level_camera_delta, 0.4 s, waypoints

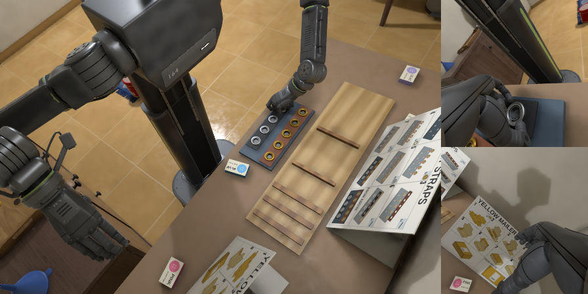R -297 495 156, 0 100 0, 73 0 -68, 81, tips 13 -10 103, 18 89 104, 3 90 105, -11 90 102, -24 88 86. L 72 890 686, 0 100 0, 99 0 12, 21, tips 14 -16 91, 14 -63 92, 5 -37 58, -9 -34 50, -18 -34 46. Base. Camera 1690, -15 84 52, 99 17 0

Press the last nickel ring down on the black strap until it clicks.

R500500500500500500500 L500493499500500500499t500500500i500500499m500501504r500500504l501500503 B500500500
